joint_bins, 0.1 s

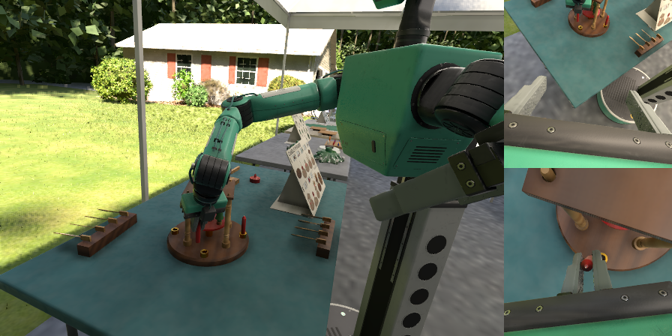R joints 75 5 -102 80 64 -95 149, 580 1 121, 15 -38 -91, -93 -37 0, 13. L joints 119 111 -101 113 132 -89 -65, 360 491 430, 21 -72 -66, -96 -28 -1, 110. Torso joints 701. Base. Camera 564 685 515, -17 -94 -30, -98 15 8

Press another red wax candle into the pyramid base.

126 128 127 127 126 129 129 0 128 128 128 128 128 128 128 255 128 128 128 128
